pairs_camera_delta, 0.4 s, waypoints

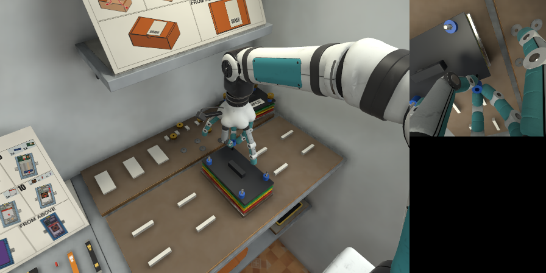R 87 13 739, 2 71 70, 65 -54 54, 10, tips 0 -13 147, 89 -29 145, 7 10 147, -8 11 147, -89 -29 145. Base. Camera 648, -1 -71 -70

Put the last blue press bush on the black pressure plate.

position x=+0 y=+16 z=+16 grip=-10 thumb thumb_x=+0 thumb_y=+2 thumb_z=-1 index index_x=+0 index_y=+0 index_z=+0 middle middle_x=-1 middle_y=-2 middle_z=-1 ring ring_x=+1 ring_y=-2 ring_z=-1 little little_x=+0 little_y=+0 little_z=+0 | base forward=+0 left=+0 turn_left=+0.0
